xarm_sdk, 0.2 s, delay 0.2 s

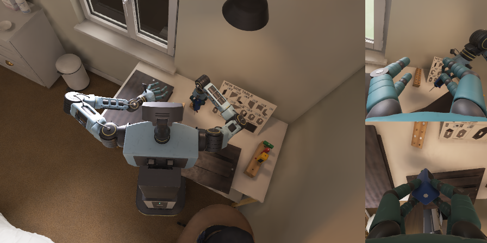R 458 -212 1080, -2 -2 -100, -41 -91 2, 15, tips 20 -16 129, 19 15 130, -19 17 130, -19 -19 130. L 469 28 1191, 69 -71 -18, -58 -68 45, 62, tips 19 39 131, 19 -39 131, -19 -39 131, -19 39 131. Base. Camera -301 -19 2448, 40 -6 -91, 3 -100 8
right.set_servo_cartesian([457.6, -211.9, 1080.4, 178.6, 0.6, -24.4])
right.set_gripper_position(115)
right.move_thumb(19.7, -15.8, 129.1)
right.move_index(18.6, 15.5, 130.4)
right.move_middle(-18.6, 17.2, 130.5)
right.move_ring(-18.6, -18.8, 130.5)
left.set_servo_cartesian([468.9, 28.2, 1191.1, 111.6, -61.3, 25.0])
left.set_gripper_position(471)
left.move_thumb(18.9, 39.2, 131.4)
left.move_index(18.6, -38.8, 131.0)
left.move_middle(-18.6, -38.6, 131.1)
left.move_ring(-18.6, 38.6, 131.3)
base.move(0.0, 0.0, 0.0)

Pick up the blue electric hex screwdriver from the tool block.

right.set_servo_cartesian([481.8, -112.9, 1093.0, 179.9, 0.1, -4.5])
right.set_gripper_position(3)
right.move_thumb(17.9, 17.3, 108.0)
right.move_index(19.6, -33.5, 83.4)
right.move_middle(-17.6, -32.7, 84.5)
right.move_ring(-17.6, 32.2, 84.4)
left.set_servo_cartesian([433.8, 13.5, 1108.6, 153.7, -74.2, -14.3])
left.set_gripper_position(472)
left.move_thumb(18.9, 39.4, 131.4)
left.move_index(18.6, -38.7, 130.8)
left.move_middle(-18.6, -38.8, 131.1)
left.move_ring(-18.6, 38.9, 131.3)
